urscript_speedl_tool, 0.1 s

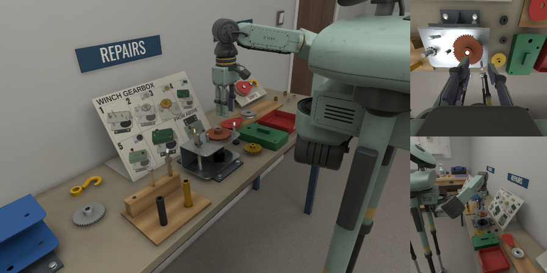R 56 336 830, 1 100 0, 66 -1 75, 39. Base. Camera 536, -3 47 88, 100 5 0

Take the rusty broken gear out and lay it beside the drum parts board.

speedl(in_tool([0.039, -0.078, 0.110, 0.00, 0.00, 0.00]), a=5)
rq_move(173)
set_base([0.000, 0.000, 0.00])
